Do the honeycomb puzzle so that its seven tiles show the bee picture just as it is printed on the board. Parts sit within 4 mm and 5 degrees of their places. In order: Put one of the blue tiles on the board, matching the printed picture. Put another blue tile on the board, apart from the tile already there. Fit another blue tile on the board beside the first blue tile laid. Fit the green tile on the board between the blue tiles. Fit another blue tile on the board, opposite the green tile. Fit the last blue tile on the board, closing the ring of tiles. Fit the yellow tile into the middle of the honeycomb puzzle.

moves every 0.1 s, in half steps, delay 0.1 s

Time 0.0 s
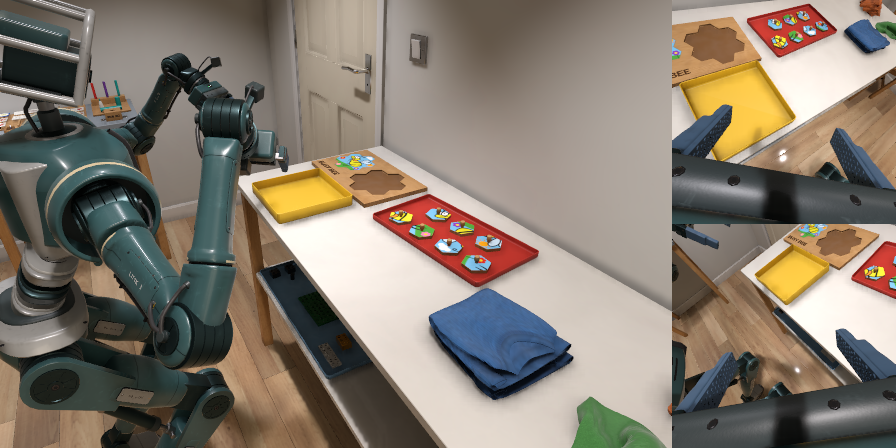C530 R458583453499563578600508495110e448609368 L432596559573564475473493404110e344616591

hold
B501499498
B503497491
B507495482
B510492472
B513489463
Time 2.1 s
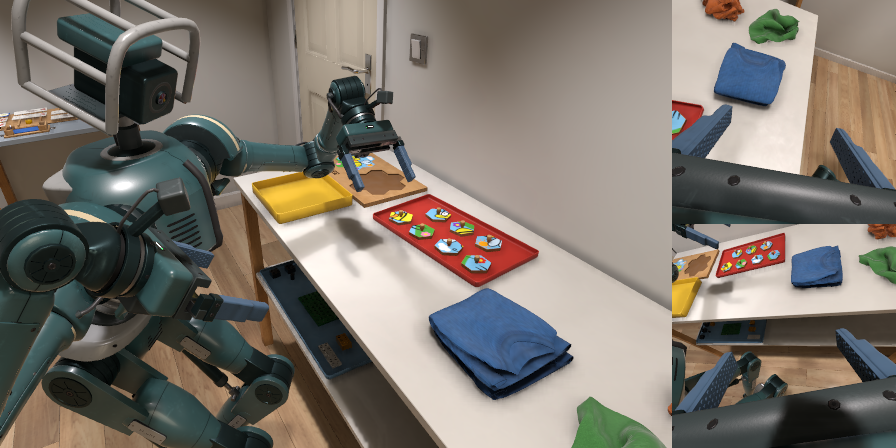C530 R465583358556563554564508424110e398609308 L524596449531564430412493454110e484616539

B522481438
B519483444
B517485451
B514487459
B511490468
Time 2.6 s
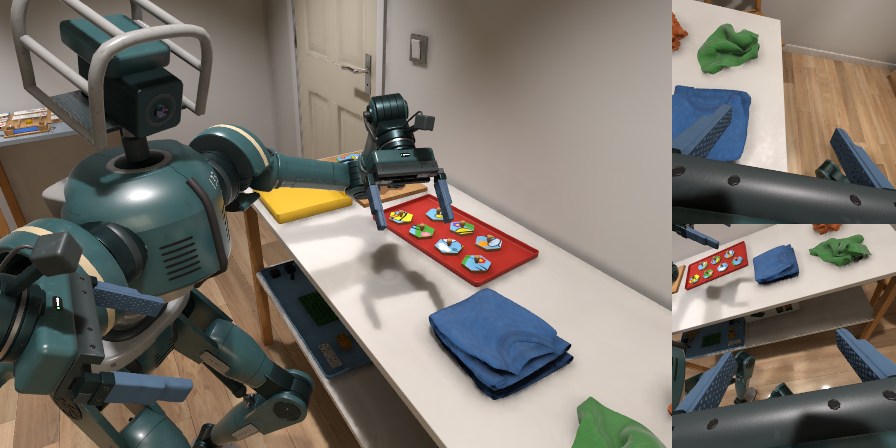C530 R453583333567563540545508411110e374609299 L532596409515564424404493475110e515616501

B508493477
B505496486
hold
hold
L500500503500500500460 B500500500
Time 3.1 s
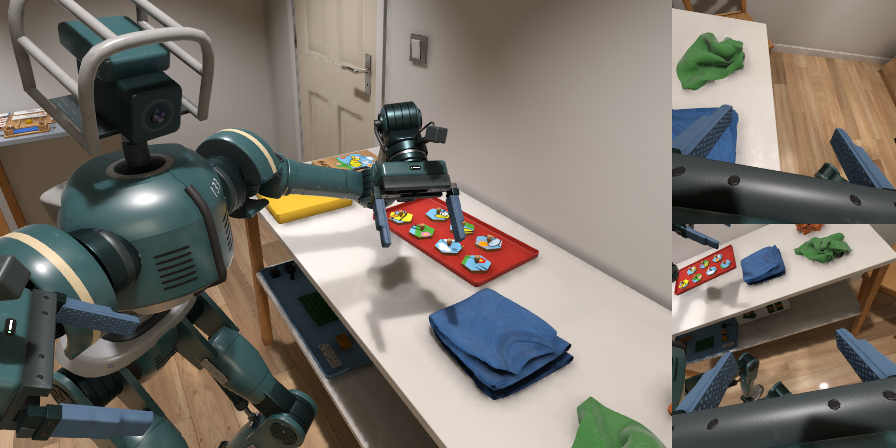C530 R450583328568563537541508409110e369609298 L532596401511564424402493479110e520616493

L507506510500496500460
L517514520500488500460
L532526541501478498460
L546538559501470498460
L554544571501466498461
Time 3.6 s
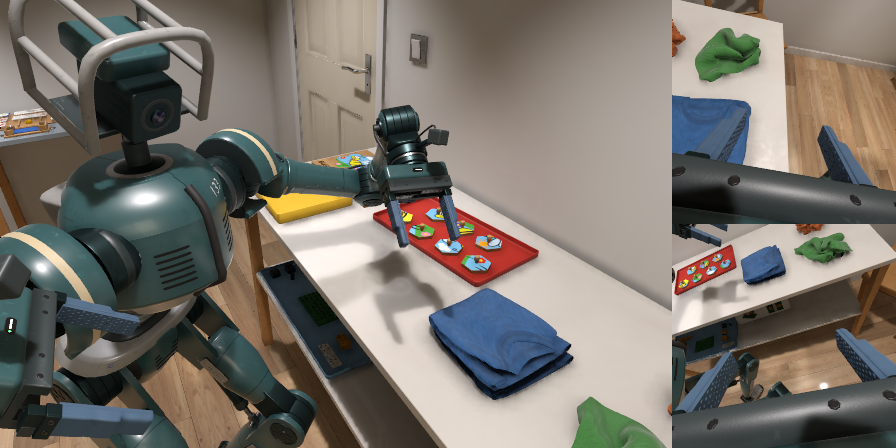C530 R450583328568563537541508409110e369609298 L538602409523564427406494465071e516618502

L558546576501462498500
L557548578501462498500
L557548578501462498500
L557548578501462498500
L556548579502462497500
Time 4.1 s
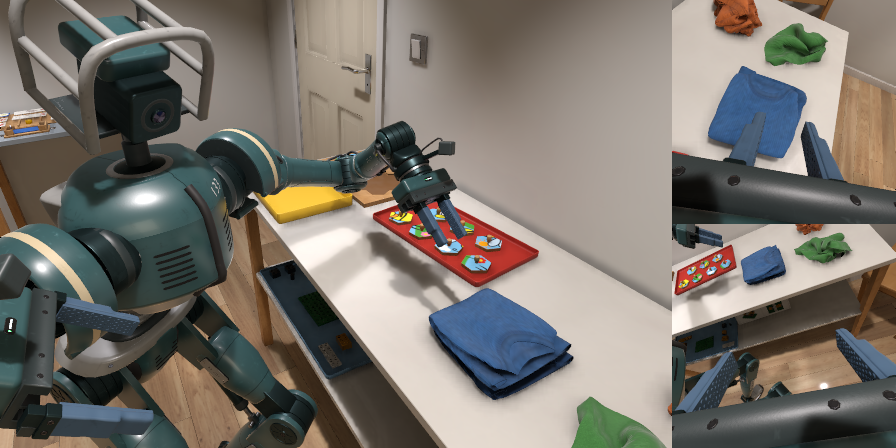C530 R450582328568563537541508409110e369609298 L552613428545564438422495438041e505619519

L556548579502462497500e454486551
L557546580501460498500
L556548582501460498500
L554548581501462498500
L554546581501462498500
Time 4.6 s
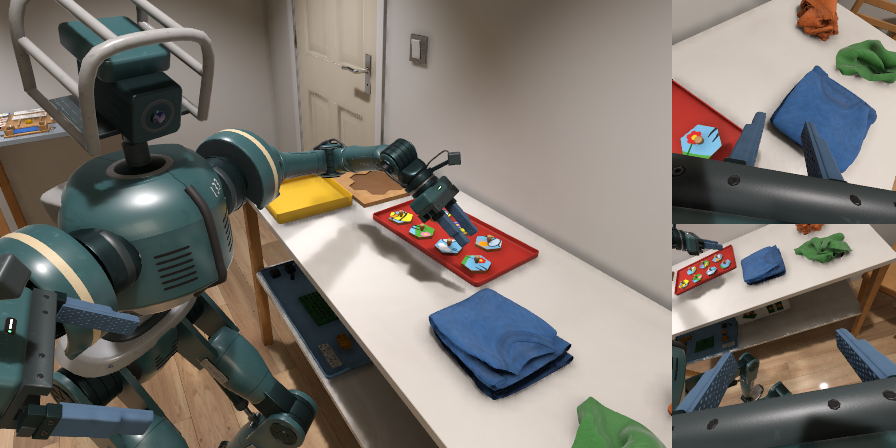C530 R450582328568563537541508409110e369609298 L566626450565564459448498414041e493615532

L554546581501462498500
L553546580502462497500
L548542573502466497500
L535530554501474498500
L520518533500484500500
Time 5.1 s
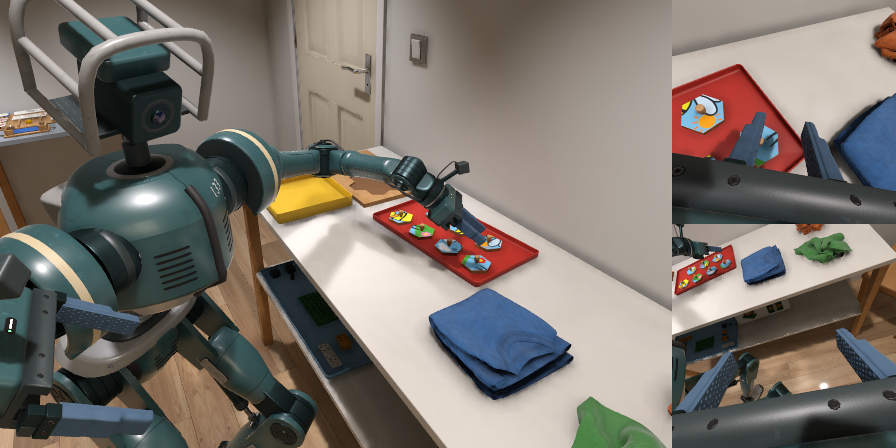C530 R450583328568563537541508409110e369609298 L580638471576563483479500402041e488615535

L509508514500492500500
L502504504
hold
hold
L499522504500500500489
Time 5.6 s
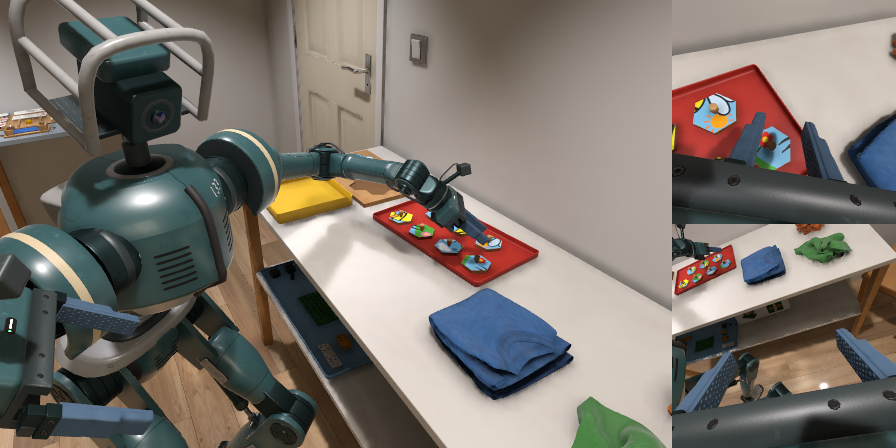C530 R450583328568563537541508409110e369609298 L581639474577563487484500401041e488617535

L498544506
L498556506
L498554506
L499548504
L500540503
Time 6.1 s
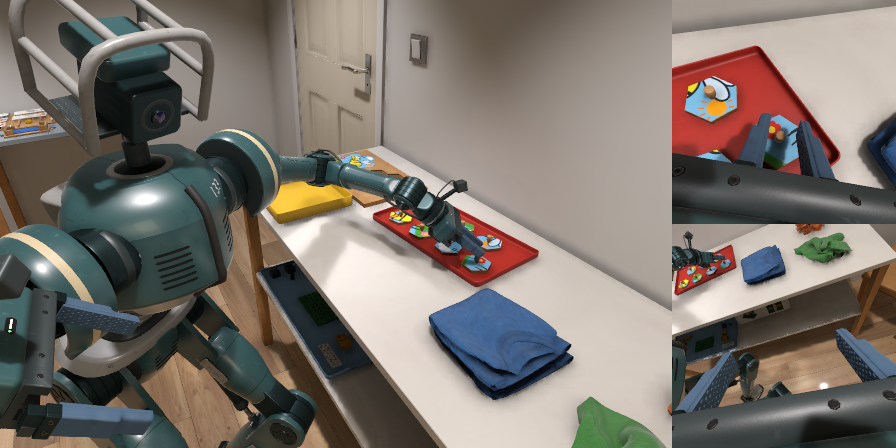C530 R450583328568563537541508409110e369609298 L581652476577563487484500401030e484623535

L500524500
hold
hold
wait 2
L500500500500500500470
hold
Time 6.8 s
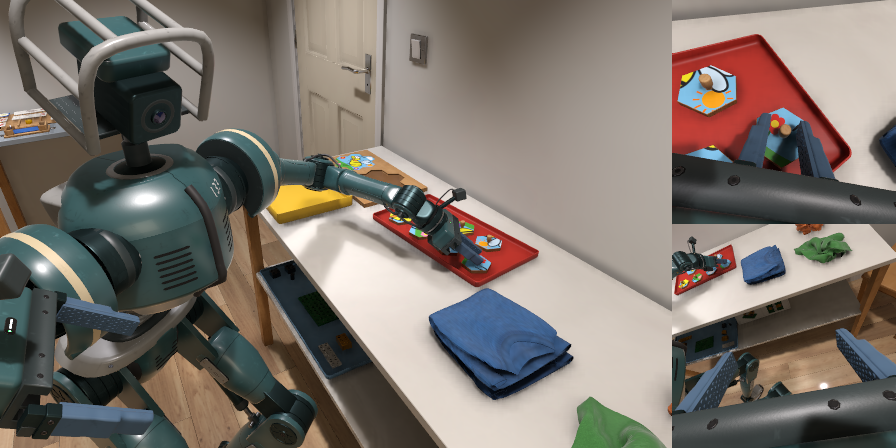C530 R450583328568563537541508409110e369609298 L581655476577563487484500401028e484624534

hold
hold
hold
hold
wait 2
L500478500
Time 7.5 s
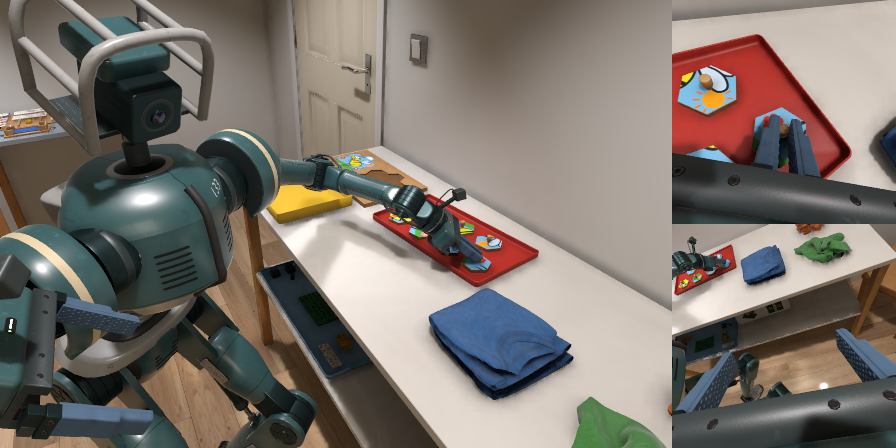C530 R450583328568563537541508409110e369609298 L581655476577563487484500401011e484624534

L498454503500496500500
L492444517500490500500
L485452534500484500500
L472470557500480500500e464502518
L461488578500478500500e438534516
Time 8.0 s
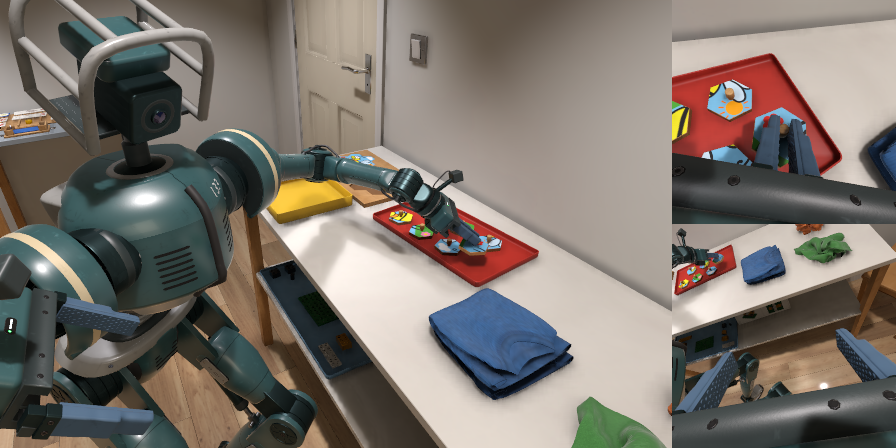C530 R450583328568563537541508409110e369609298 L577644482578563495494499400011e481620537

L453500602502476501500
L445500619503474500500
L441500628501474498500
L441502628500474500500e401542495
L441502626502472501500e412528494
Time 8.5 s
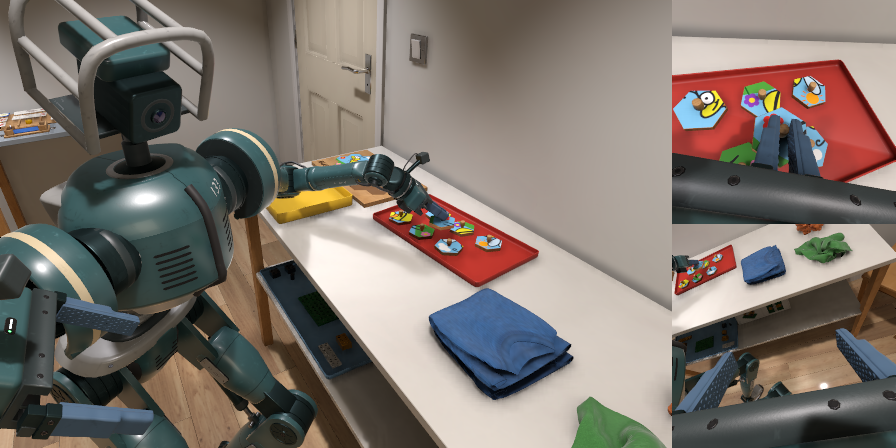C530 R450582328568563537541508409110e369609298 L562644513577563512516499401011e456634538

L441502626502472501500e417524490
L441502626500474500500e422520487
L441502626500474500500e433522480
L439500624503474500500e444522478
L440502623502474501500
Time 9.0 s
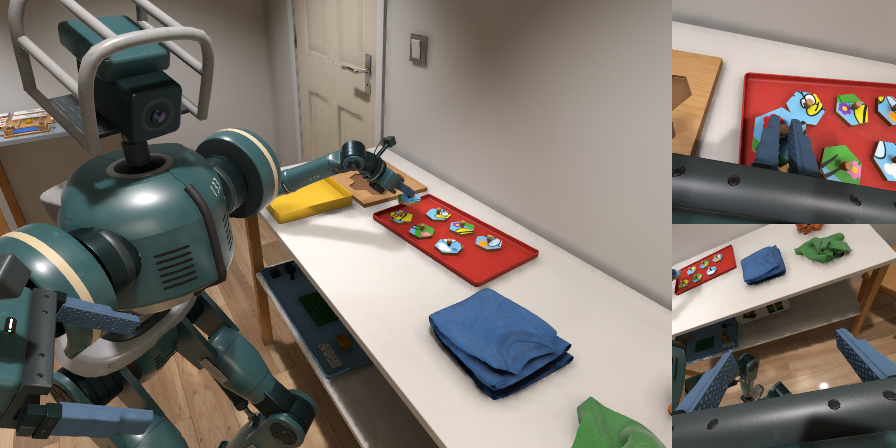C530 R450583328568563537541508409110e369609298 L545644546572563531539500408011e437639534

L441502626500474500500
L442500624500474500500
L440500623500474500500
L440500623500474500500e478492499
L441502621500474500500e483488502
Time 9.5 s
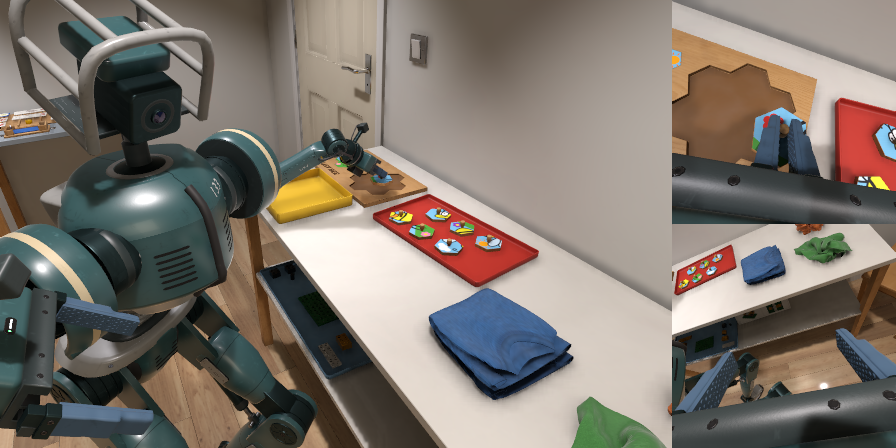C530 R450582328569563537541508409110e369609298 L529644579562563546560500420011e429639532

L445502614503474500500e491488506
L455510594503474500500
L468518569500478500500
L482520541500484500500
L492516517500490500500
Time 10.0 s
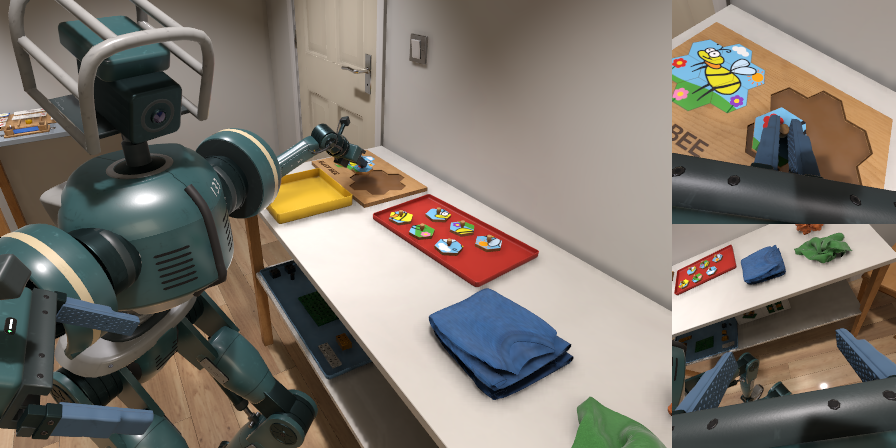C530 R450583328568563537541508409110e369609298 L517647601552563558575500434011e428638532

L498510503
L500502500500498500500
hold
hold
hold
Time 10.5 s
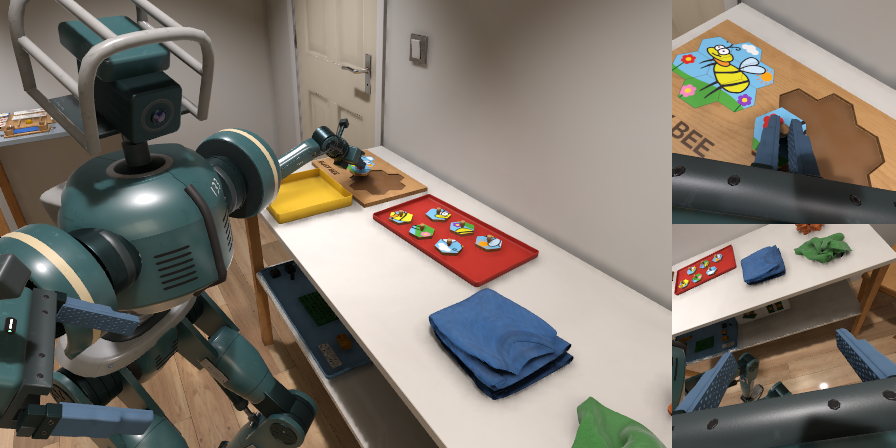C530 R450583328568563537541508409110e369609298 L517648601550563560576500436011e429639532

L501504498
L504508498
L504512498
L501512498
L500512500
L499512502
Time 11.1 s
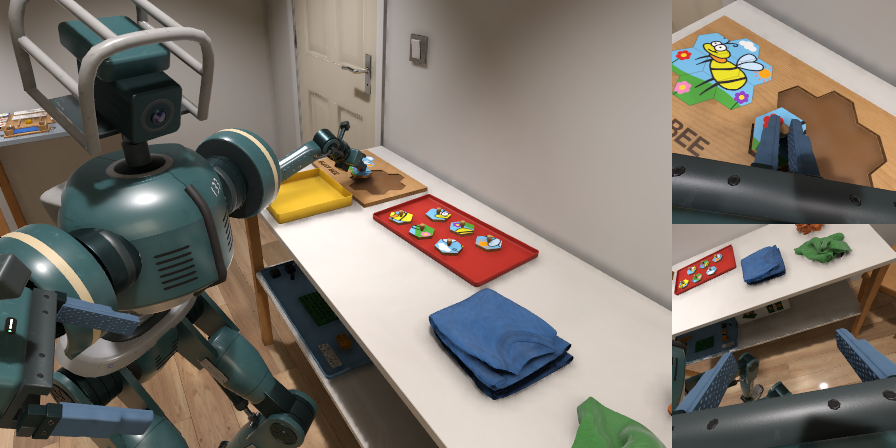C530 R450583328568563537541508409110e369609298 L518651601550563560576500435011e429640531

L499512502
L497510500
L497510500
L497510500
L499510502
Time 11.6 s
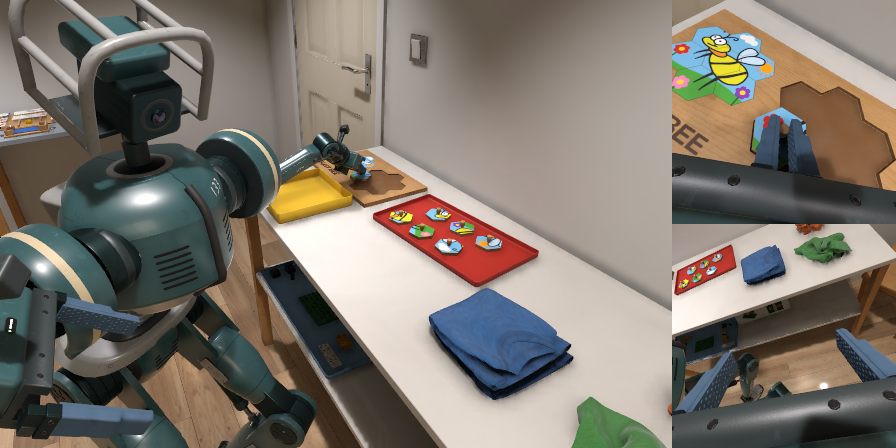C530 R450583328568563537541508409110e369609298 L517653601550563560576500435011e428641530

L499506502
hold
hold
L500500500500500500512
hold
hold
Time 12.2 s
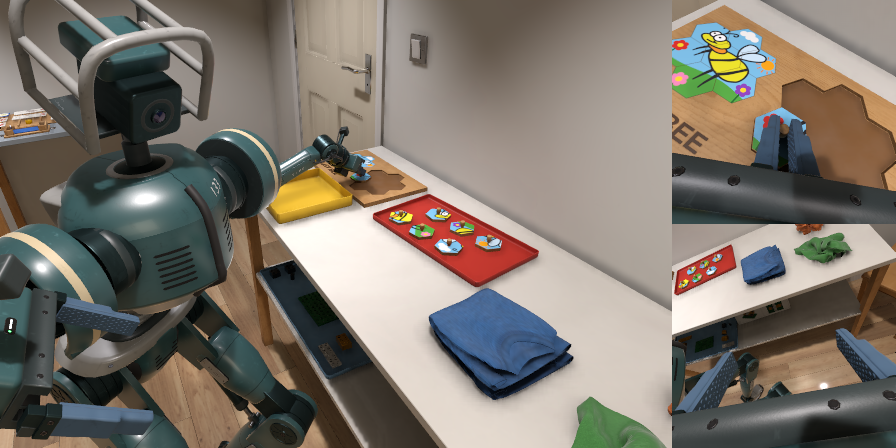C530 R450583328568563537541508409110e369609298 L517654601550563559576500435015e428641530

L500500500
hold
hold
L500480500500502500518
L502460497500506500500
L511452486500518500500
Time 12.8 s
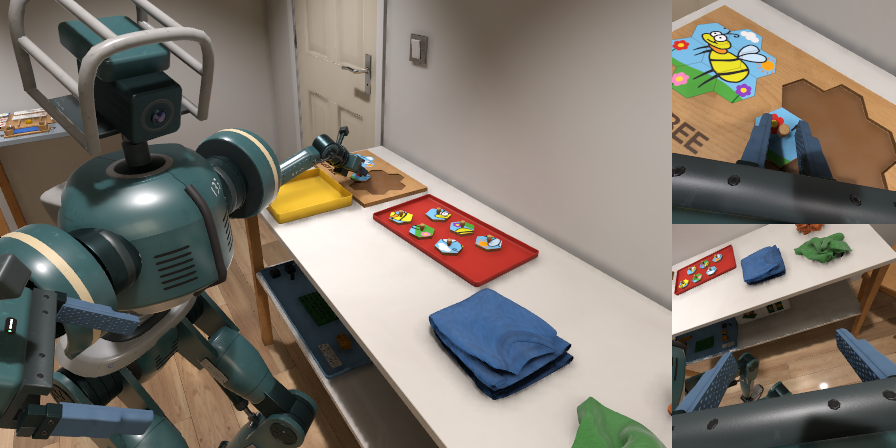C530 R450583328568563537541508409110e369609298 L517653602551563559576500435032e428640530

L522456471499528502500
L541472446499536502500
L558488423499542502500
L570498407500544503500
L577500398500544503500
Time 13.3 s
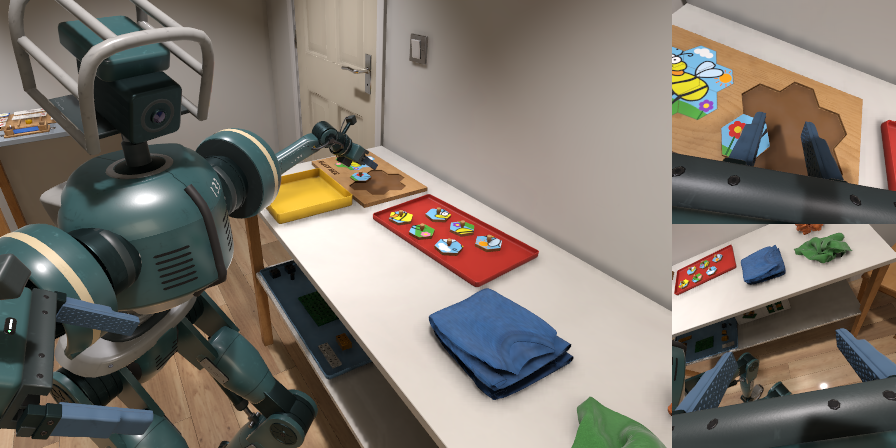C530 R450583328568563537541508409110e369609298 L527644588565564541553500415041e429635534

L579500392499544502500
L579500392499544502500
L578500393499544502500
L578500393499544502500
L578500393499544502500
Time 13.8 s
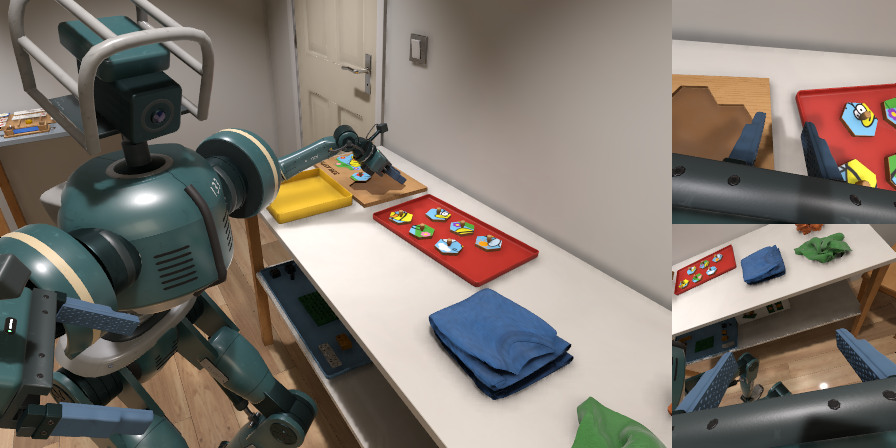C530 R450583328568563537541508409110e369609298 L549644560575566511515501401041e440632539

L578500393499544502500
L576498392500544503500
L576498392500544503500
L575500396499544502500
L569504404499544502500
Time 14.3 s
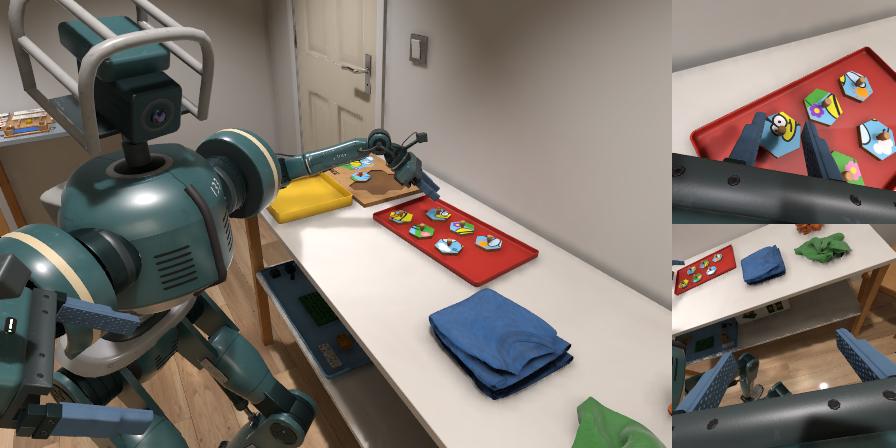C530 R450583328568563537541508409110e369609298 L571644531571567481474500403041e461624542

L555510424502542501500e572452501
L539514444502536501500
L520516470500524500500
L508512489498514499500
hold
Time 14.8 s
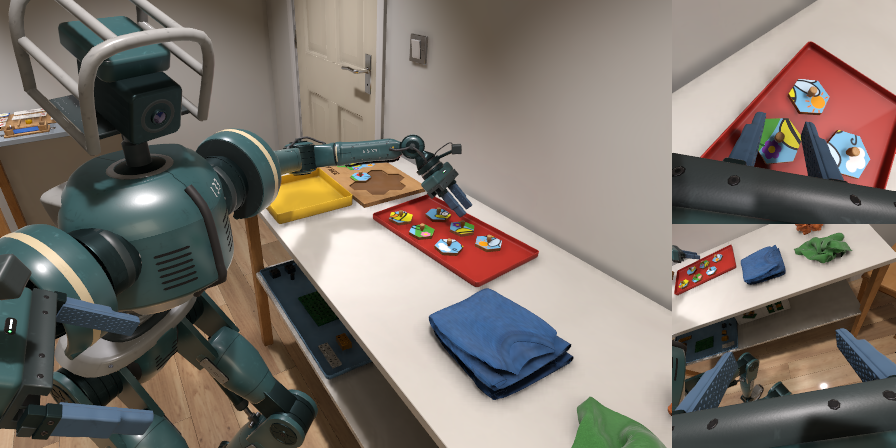C530 R450583328568563537541508409110e369609298 L582647516561568460446500416041e474616542

L500502500500502500500
hold
hold
L500520500500500500489
L499538502
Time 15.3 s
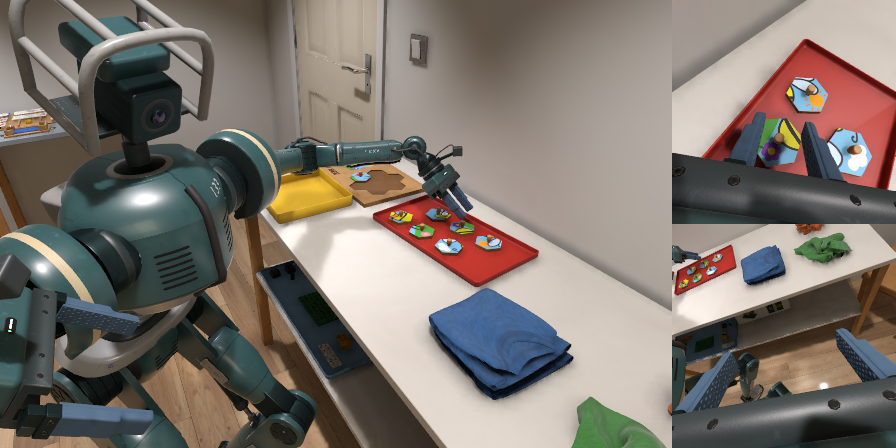C530 R450583328568563537541508409110e369609298 L582648516561568459444500417041e474616542

L499542502
L500532500
L500518500
hold
hold
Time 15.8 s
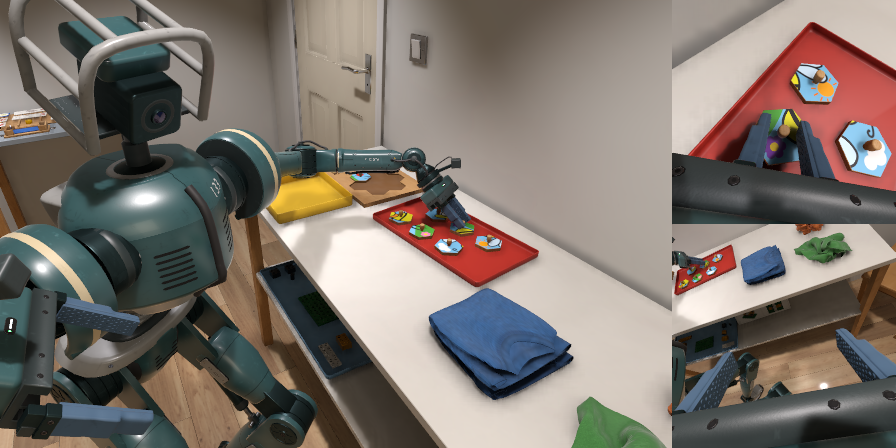C530 R450583328568563537541508409110e369609298 L582656516561568459444500417030e473618541

hold
L500500500500500500470
hold
hold
hold
hold
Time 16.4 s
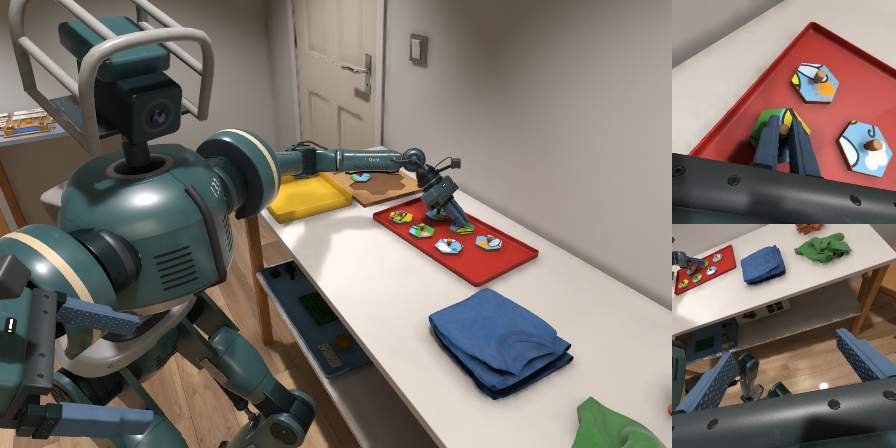C530 R450583328568563537541508409110e369609298 L582656516561568459444500417011e473618541

hold
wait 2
L500478500500498500500
L499454502500492500500
L495444506500478500500
L489450514499464502500
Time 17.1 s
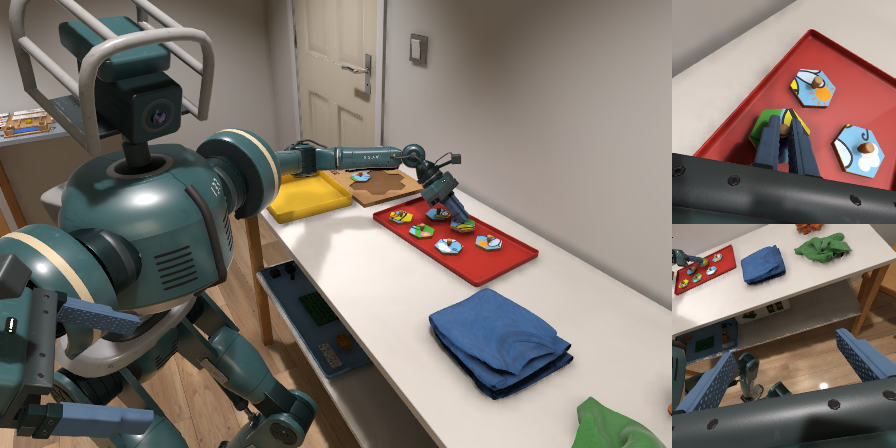C530 R450583328568563537541508409110e369609298 L582652516562568461446500416011e473617542

L480468527499452502500
L471486538500444500500
L465498546500440500500
L462500551500440500500
L460500553500440500500
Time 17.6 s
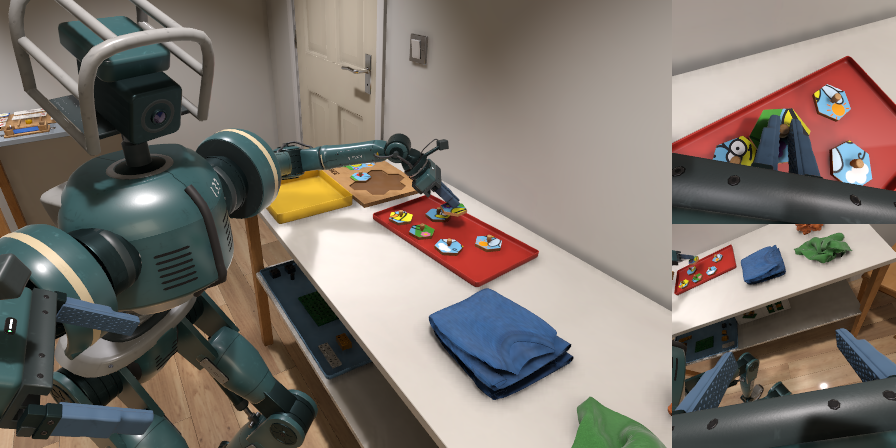C530 R450583328568563537541508409110e369609298 L574644525573568495493500400011e461622543

L460502553500440500500
L460502553499438502500
L459500552499438502500
L459500552500440500500
L458502553500440500500e506498499
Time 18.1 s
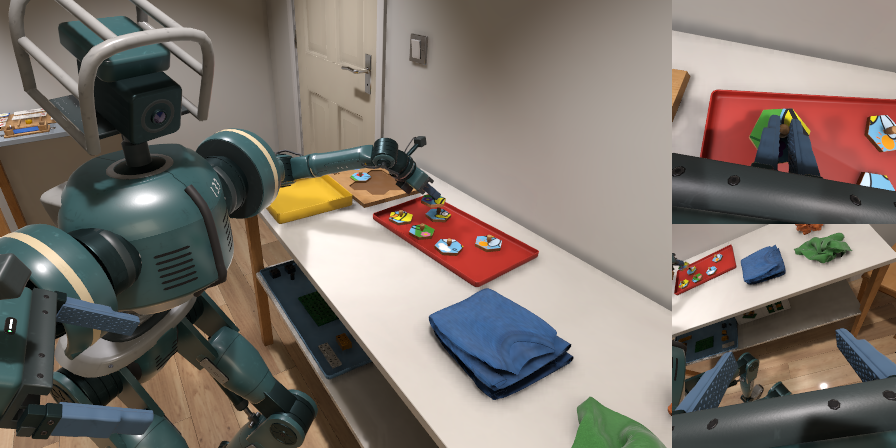C530 R450583328568563537541508409110e369609298 L563644539565568534547500412011e458626542

L456502552500440500500
L457500550499440502500
L457500550499440502500e521480506
L456502552499440502500e519456514
L454502551502440501500e519452514
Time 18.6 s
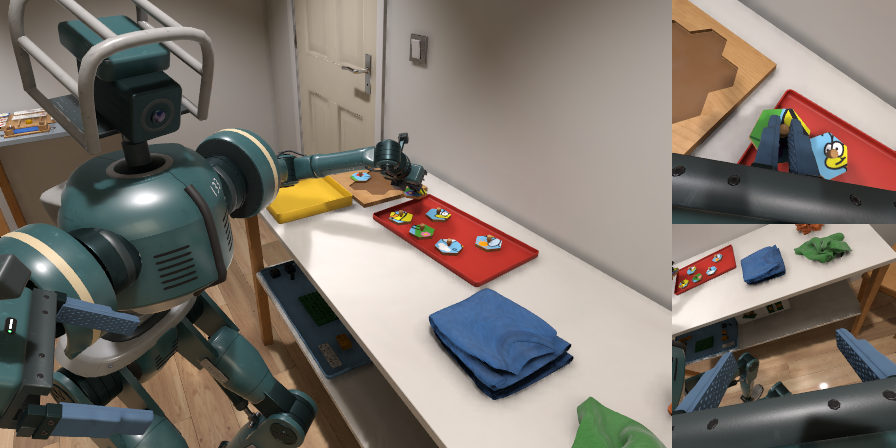C530 R450583328568563537541508409110e369609298 L552644551540569561584500445011e461624542

L456500549502442501500e523458510
L457500548499442502500e524468505
L457500548499440502500e524478501
L456500549500440500500e524474501
L457500548500440500500e522472501
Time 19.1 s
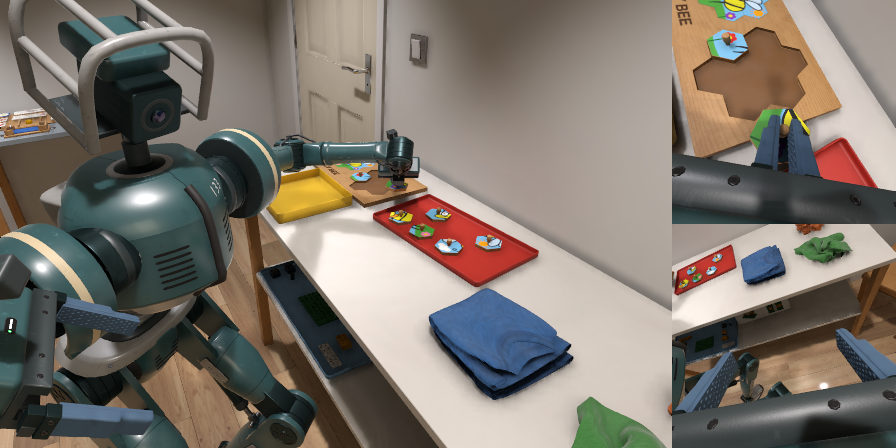C530 R450583328568563537541508409110e369609298 L539644566498568573600500503011e468613544

L458502546500440500500e524478498
L462506541500442500500e527472498
L468516533500446500500e530466497
L476526522499452502500e533474492
L486528512499466502500e529484492
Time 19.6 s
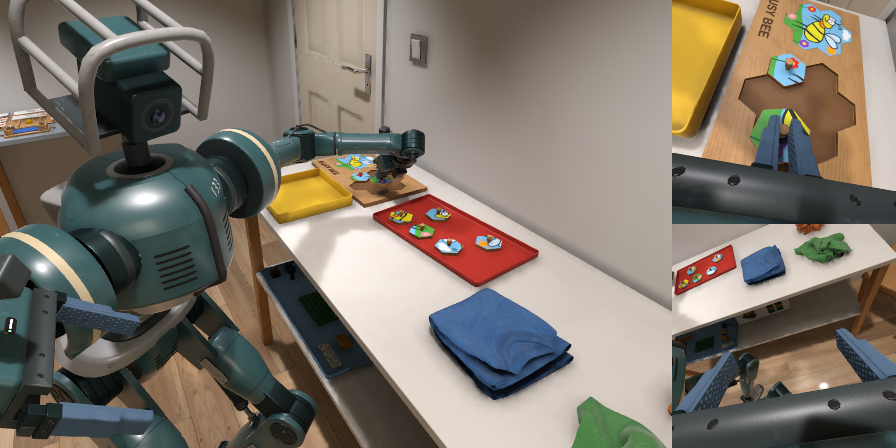C530 R450583328569563537541508409110e369609298 L528647576461568562585500553011e476606543

L496522505500482500500
L499512502501492498500
hold
hold
hold
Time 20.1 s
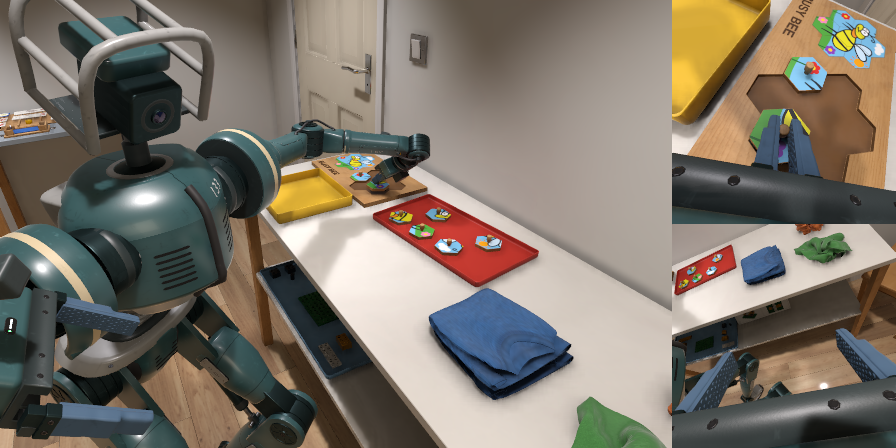C530 R450583328568563537541508409110e369609298 L527650577453568556577500564011e478604543

L502502501
L500506503500498500500
L500508503
L500510500
L501510498
L500510497
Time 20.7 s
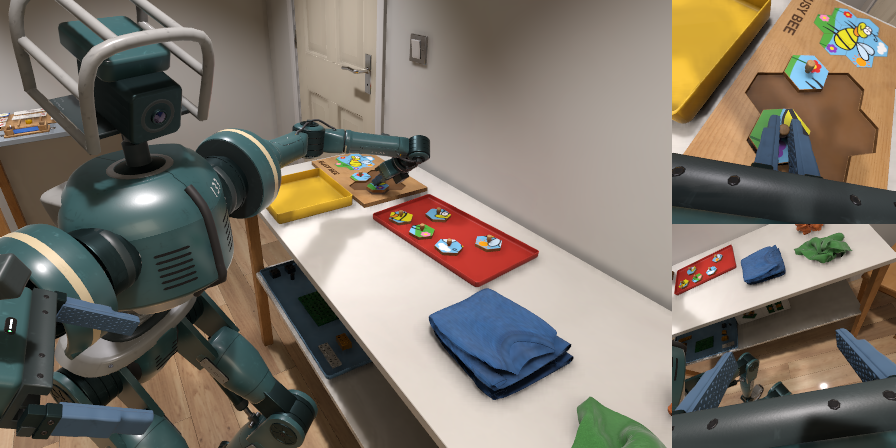C530 R450583328568563537541508409110e369609298 L527652578453568556576500565011e479604543

L500510497
L500510497
hold
hold
L500502500500500500512
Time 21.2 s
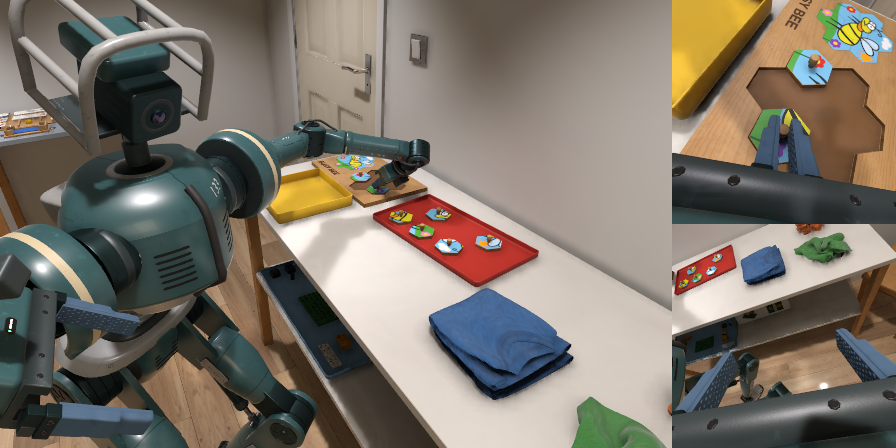C530 R450583328568563537541508409110e369609298 L527654577453568556576499565011e479604542

hold
hold
hold
hold
hold
L500478500497504500519
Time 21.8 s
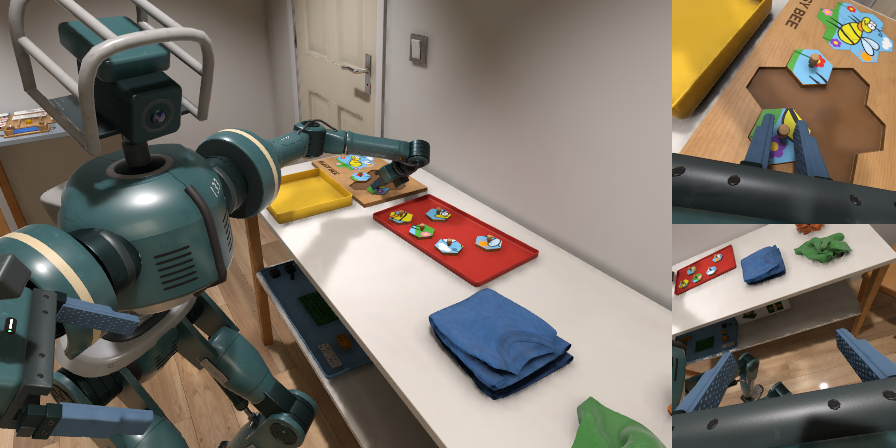C530 R450583328568563537541508409110e369609298 L527654577453568556576499565023e479604542

L502456497497508500500
L510446490498520499500e482504507
L523452480498534499500e481494508
L542468461498546499500e491490506
L559488442497552498500e502490501
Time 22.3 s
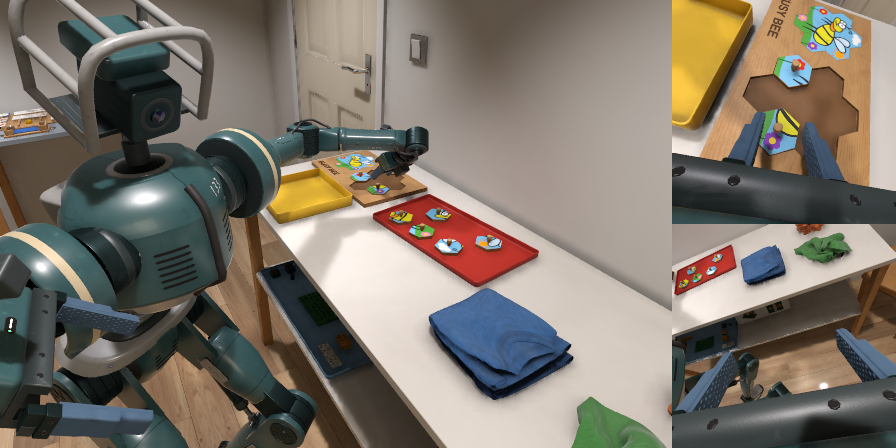C530 R450583328568563537541508409110e369609298 L531644574465570562587500549042e476604544

L574498425494554498500e514492495
L581500418493556500500e524488491
L585500417494556501500
L584500415496556499500
L581502416493556500500
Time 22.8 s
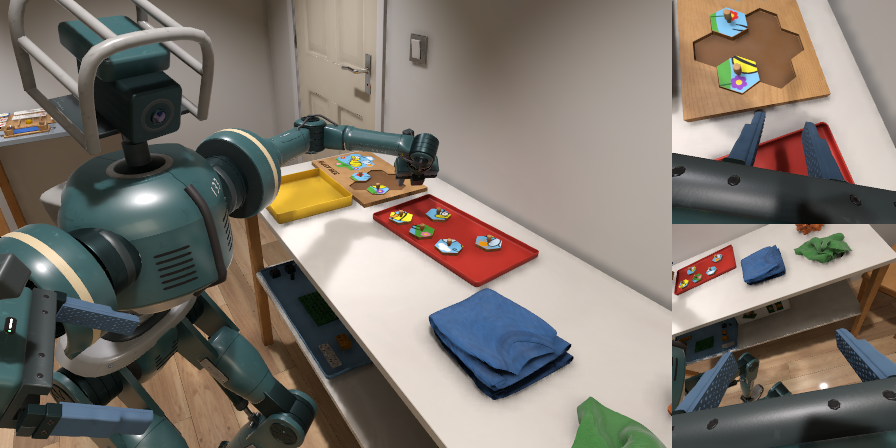C530 R450583328568563537541508409110e369609298 L554643552503573568600501494042e482599541

L575506424493554500500
L561514438494552501500
L545524456494546501500
L525524476494532501500
L510518490497518500500
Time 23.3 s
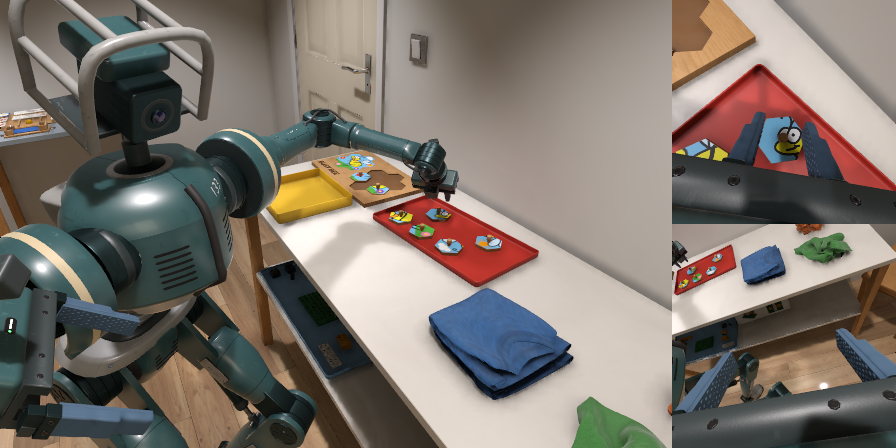C530 R450583328568563537541508409110e369609298 L569647537530576557588501453042e486596540

L502510497
L500504500500502500500
hold
hold
L500516503498500499488
L500532503
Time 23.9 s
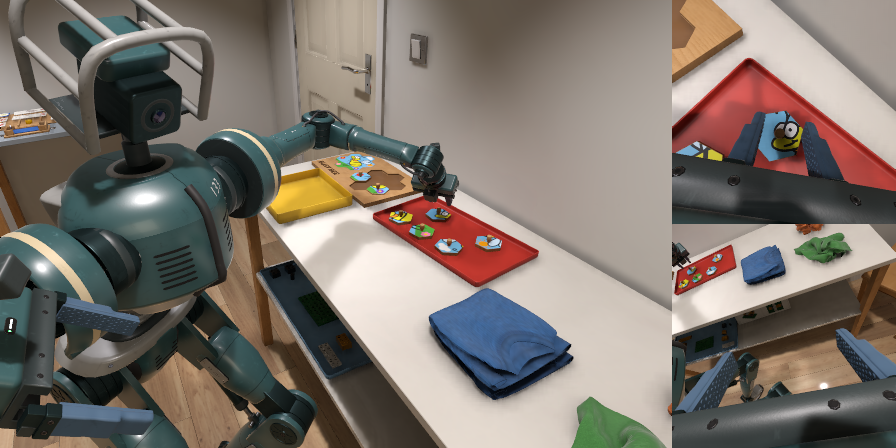C530 R450583328568563537541508409110e369609298 L569649537532577556587501450042e485596540

L498536503
L500526500
L500514500
hold
hold
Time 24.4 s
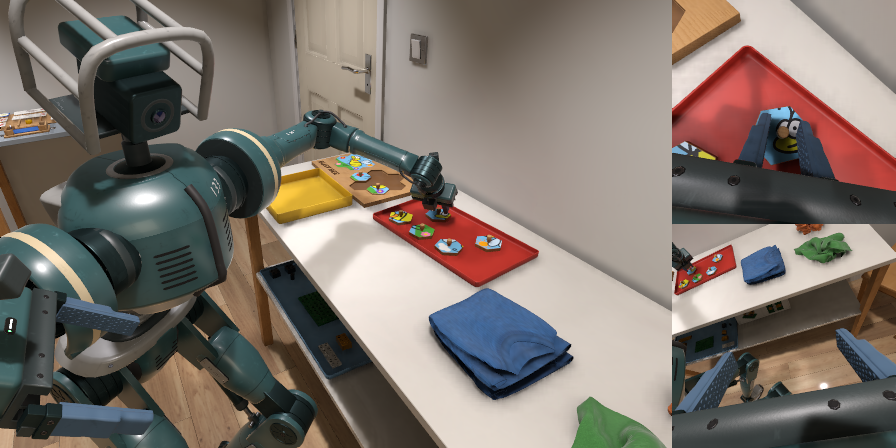C530 R450583328568563537541508409110e369609298 L569655537532577555587500450030e486596540

hold
L500500500500500500470
hold
hold
hold
hold
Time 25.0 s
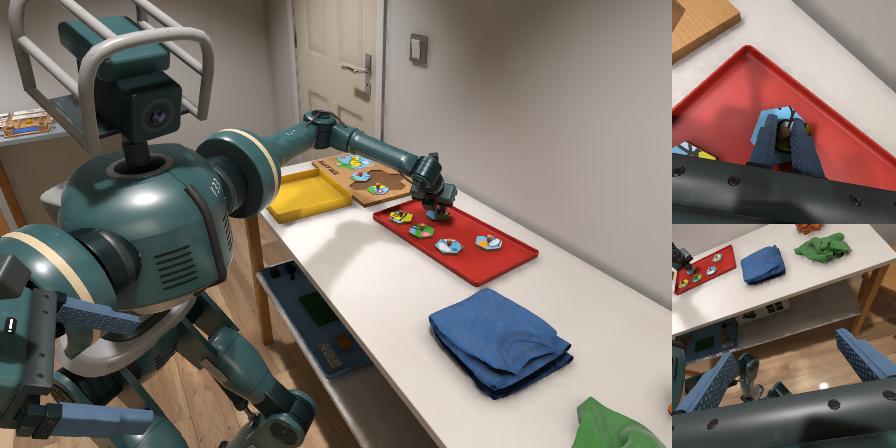C530 R450583328568563537541508409110e369609298 L569655537532577555587500450012e486596540

hold
hold
hold
L500476500500502500500
L499452502500504500500
L494442511500510500500e472536511
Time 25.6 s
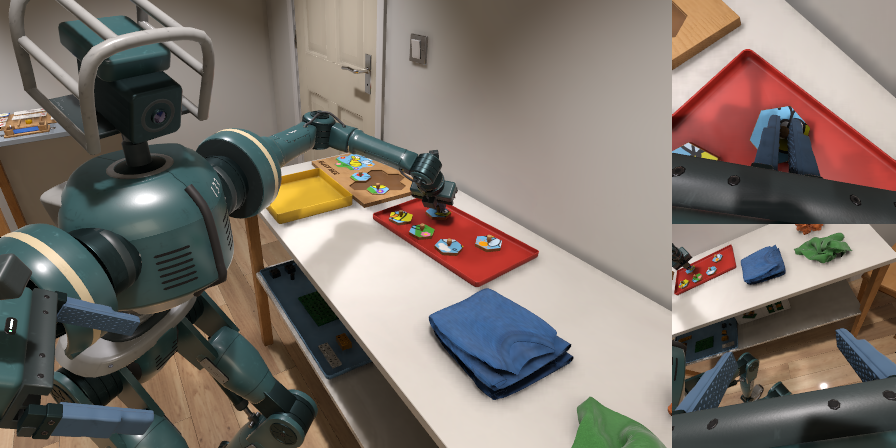C530 R450583328568563537541508409110e369609298 L569651538533577555586500449011e484598541

L490448523500518500500
L480468543500524500500
L470486563501528498500
L463496580501530498500
L457500588503530500500
